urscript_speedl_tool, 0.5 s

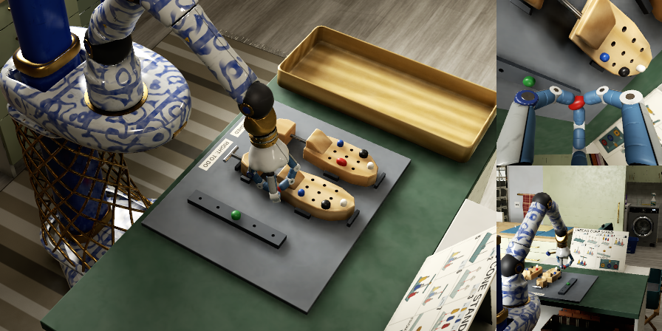R 80 1250 1092, 21 97 -13, 84 -25 -48, 16, tips 0 -16 133, 14 8 133, -14 8 133. Base. Camera 1357, 1 73 68, 100 -1 0

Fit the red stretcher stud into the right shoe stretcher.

speedl(in_tool([0.132, 0.070, 0.006, 0.02, 0.01, 1.25]), a=5)
rq_move(252)
set_thumb([0.000, 0.000, 0.000])
set_index([0.000, 0.000, 0.000])
set_middle([0.000, 0.000, 0.000])
set_base([0.000, 0.000, 0.000])
